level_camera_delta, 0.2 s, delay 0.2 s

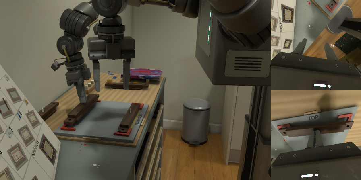R -190 390 1046, 16 99 2, 11 -4 99, 4. L -58 235 737, 0 100 0, 97 0 22, 62. Base. Camera 472, 0 32 95, 100 -1 0

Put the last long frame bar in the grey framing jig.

R500504500500498499496 L500500500
